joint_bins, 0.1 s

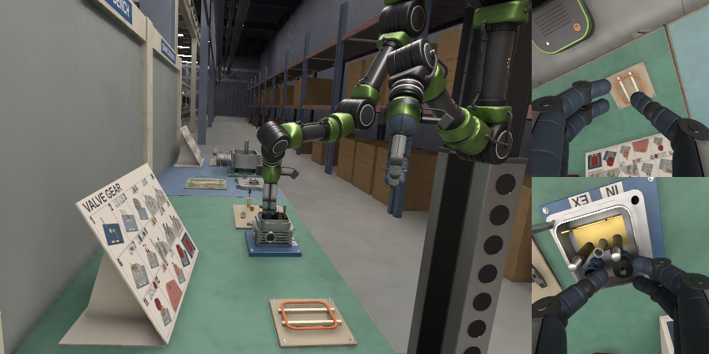R joints -28 24 58 -32 -107 -56, 533 -43 131, 0 0 -100, 16 99 0, 24, tips 0 -21 145, 12 20 147, -12 20 147. L joints 22 -13 136 -23 -90 -149, 359 381 320, 0 0 -100, 50 87 0, 20, tips 0 19 145, 12 -18 146, -12 -18 147. Torso joints 838. Base. Camera 697 1004 437, -14 -97 -19, -99 13 6

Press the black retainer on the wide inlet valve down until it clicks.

128 129 124 128 130 130 49 128 128 128 128 128 128 128 128 128 128 128 128 128 128 128 40 128 128 128 128 128 128 128 128 128 128 128 128 128
